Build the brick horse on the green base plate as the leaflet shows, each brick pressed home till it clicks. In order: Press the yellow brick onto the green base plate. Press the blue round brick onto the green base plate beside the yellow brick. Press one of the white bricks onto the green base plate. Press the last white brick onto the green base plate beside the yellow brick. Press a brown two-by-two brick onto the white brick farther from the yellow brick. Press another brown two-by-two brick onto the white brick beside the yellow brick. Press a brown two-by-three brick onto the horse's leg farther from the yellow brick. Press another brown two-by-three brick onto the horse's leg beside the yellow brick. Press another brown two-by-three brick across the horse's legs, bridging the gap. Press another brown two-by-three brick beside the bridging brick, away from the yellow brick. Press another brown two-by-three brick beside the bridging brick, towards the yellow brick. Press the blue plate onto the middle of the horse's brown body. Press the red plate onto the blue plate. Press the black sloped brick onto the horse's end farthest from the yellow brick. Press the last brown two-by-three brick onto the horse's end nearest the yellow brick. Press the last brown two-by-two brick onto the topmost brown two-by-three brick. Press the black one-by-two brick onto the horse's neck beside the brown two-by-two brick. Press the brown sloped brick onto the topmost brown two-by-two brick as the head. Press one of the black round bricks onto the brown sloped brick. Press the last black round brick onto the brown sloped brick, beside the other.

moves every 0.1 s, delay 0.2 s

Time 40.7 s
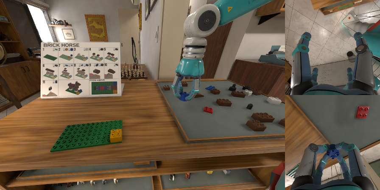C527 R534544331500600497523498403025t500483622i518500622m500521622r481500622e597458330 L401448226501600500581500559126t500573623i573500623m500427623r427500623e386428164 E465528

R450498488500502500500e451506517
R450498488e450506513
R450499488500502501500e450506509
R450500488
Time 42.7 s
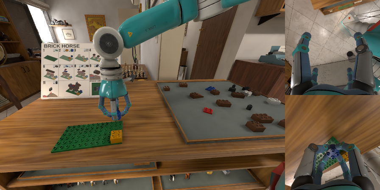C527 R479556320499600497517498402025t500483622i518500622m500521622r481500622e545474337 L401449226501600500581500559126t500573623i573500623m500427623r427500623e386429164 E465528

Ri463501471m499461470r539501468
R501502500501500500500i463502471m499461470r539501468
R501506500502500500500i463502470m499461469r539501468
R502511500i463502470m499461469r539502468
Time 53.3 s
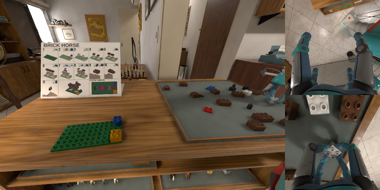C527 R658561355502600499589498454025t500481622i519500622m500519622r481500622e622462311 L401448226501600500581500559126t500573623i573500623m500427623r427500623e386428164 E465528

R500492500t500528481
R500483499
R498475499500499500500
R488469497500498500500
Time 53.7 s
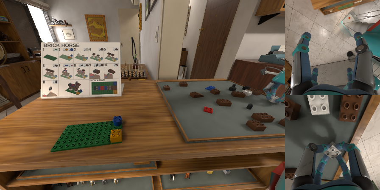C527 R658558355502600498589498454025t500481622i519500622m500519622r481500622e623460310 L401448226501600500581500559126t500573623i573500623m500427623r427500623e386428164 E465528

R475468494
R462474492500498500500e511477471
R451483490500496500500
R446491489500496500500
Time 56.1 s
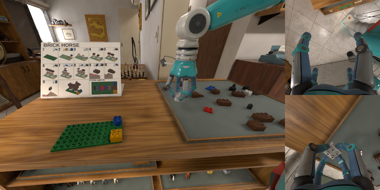C527 R529545333503600499600497493025t500481622i519500622m500519622r481500622e596466332 L401448226501600500581500559126t500573623i573500623m500427623r427500623e386428164 E465528

R446499487500495500500
R446499486500495500500e444510512
R446499485500495501500e444507507
R447499485500495501500 Le500500500
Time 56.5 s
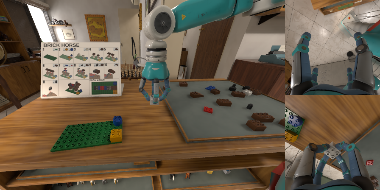C527 R509545328503600499600497500025t500481622i519500622m500519622r481500622e580471338 L401448226501600500581500559126t500573623i573500623m500427623r427500623e386428164 E465528

R447499484500495500500
R448500483500496500500
R447498483501496501500
R448499481500496501500
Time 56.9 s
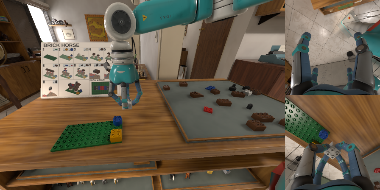C527 R483546320503600499600498508025t500481622i519500622m500519622r481500622e550476338 L401448226501600500581500559126t500573623i573500623m500427623r427500623e386428164 E465528

R449500480500496500500
R451504480500496500500
R456508482500497501500
R466513485501498501500
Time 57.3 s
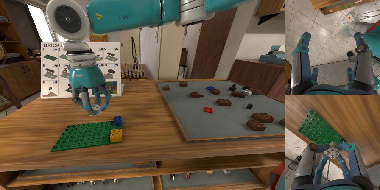C527 R460547312503600499599497514025t500481622i519500622m500519622r481500622e528479331 L401448226501600500581500559126t500573623i573500623m500427623r427500623e386428164 E465528

R476518489501498501500
R487518494
R496514498
R500508499
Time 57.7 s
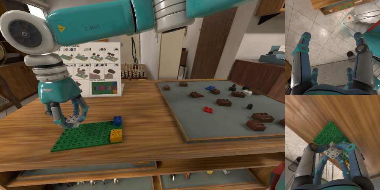C527 R449554307502600500599498517025t500481622i519500622m500519622r481500622e517484324 L401449226501600500581500559126t500573623i573500623m500427623r427500623e386428164 E465528

R501504499500500500500
hold
hold
R501499500
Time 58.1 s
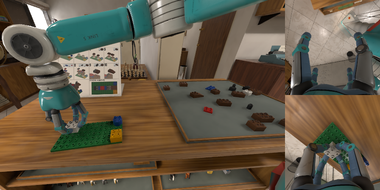C527 R449557307502600500599498517025t500481622i519500622m500519622r481500622e517485323 L401448226501600500581500559126t500573623i573500623m500427623r427500623e386428164 E465528

hold
hold
hold
R500503499
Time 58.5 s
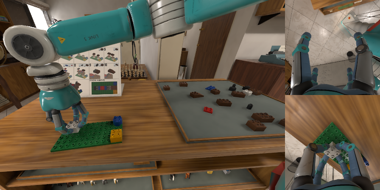C527 R449557307502600500599498517025t500481622i519500622m500519622r481500622e517486323 L401448226501600500581500559126t500573623i573500623m500427623r427500623e386428164 E465528

R500508499
R500509499
R500507499
R500505499
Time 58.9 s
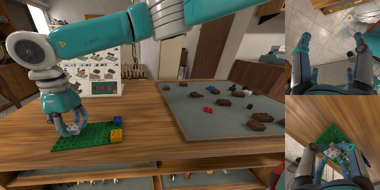C527 R449560307502600500599498517025t500481622i519500622m500519622r481500622e516487322 L401448226501600500581500559126t500573623i573500623m500427623r427500623e386428164 E465528

R500503499
hold
hold
hold
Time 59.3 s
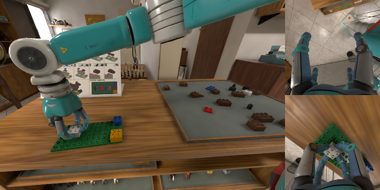C527 R449562307502600500599498517025t500481622i519500622m500519622r481500622e516488322 L401448226501600500581500559126t500573623i573500623m500427623r427500623e386428164 E465528

hold
hold
R501501499
R501503499
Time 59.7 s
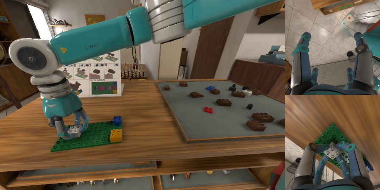C527 R449562307502600500599498517025t500481622i519500622m500519622r481500622e516488322 L401448226501600500581500559126t500573623i573500623m500427623r427500623e386428164 E465528

R501506499
R501509499
R501510500500500500500
R501510500
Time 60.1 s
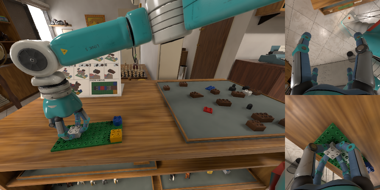C527 R449563307502600500599498517025t500481622i519500622m500519622r481500622e516489322 L401448226501600500581500559126t500573623i573500623m500427623r427500623e386428164 E465528

R501511500
R501510500
R501505500
R501501500
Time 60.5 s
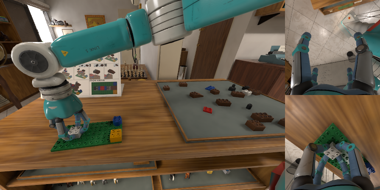C527 R448563308501600500599499517024t500482622i519500622m500519622r481500622e516489322 L401448226501600500581500559126t500573623i573500623m500427623r427500623e386429165 E465528

R501501500
hold
R501501499
hold
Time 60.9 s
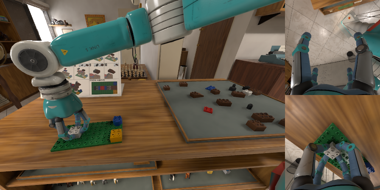C527 R449563307502600500599498517025t500481622i519500622m500519622r481500622e516489322 L401448226501600500581500559126t500573623i573500623m500427623r427500623e386428164 E465528

Rt500522487i469500480m500468479r531500479
Rt500508497i488500495m500488495r512500495
Rt500499500i501500500m500501500r499500500
Rt500498500i502500500m500502500r498500500
Rt500497500i502500500m500503500r497500500
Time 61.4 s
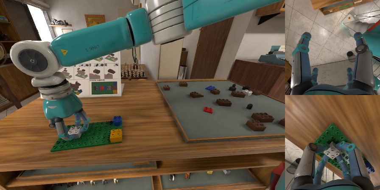C527 R449563307502600500599498517027t500480622i520500622m500520623r480500622e516489322 L401448226501600500581500559126t500573623i573500623m500427623r427500623e386428164 E465528

Rt500496500i503500500m500503500r497500500
Rt500494500i505500500m500506500r494500500
Rt500492501i507500501m500506501
Rt500492501i507500501m500507501r495500501
